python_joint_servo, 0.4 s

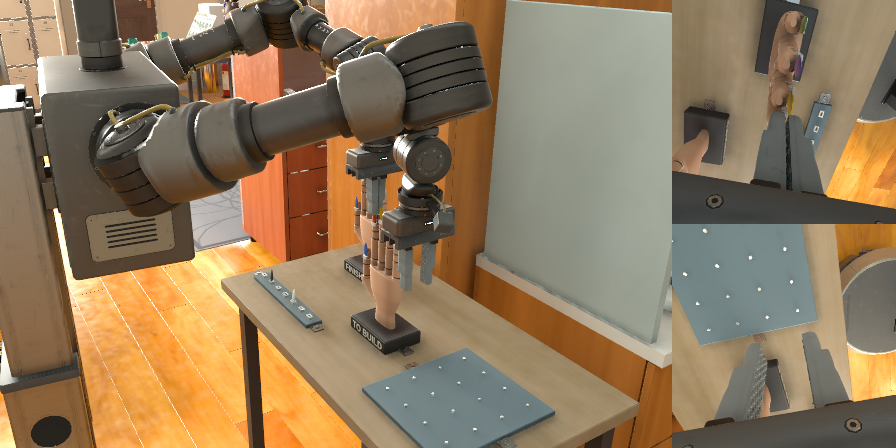R joints 116 37 -120 119 -68 11 71, 465 -270 253, 0 0 -100, -99 -13 0, 30. L joints 112 -5 -113 85 -67 25 97, 520 -12 277, 0 0 -100, -99 -12 0, 1. Torso joints 789. Base. Camera -26 -1089 749, 36 85 -39, 92 -40 -1
right.servo_j([2.022, 0.653, -2.102, 2.084, -1.185, 0.191, 1.240])
right.gripper.move(0.030)
left.servo_j([1.962, -0.081, -1.975, 1.478, -1.171, 0.429, 1.687])
left.gripper.move(0.001)
torso.move(0.789)
base.move(0.000, 0.000, 0.000)

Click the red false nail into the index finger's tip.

right.servo_j([2.020, 0.652, -2.103, 2.079, -1.185, 0.193, 1.236])
left.servo_j([1.945, -0.082, -1.983, 1.473, -1.165, 0.415, 1.684])
left.gripper.move(0.000)
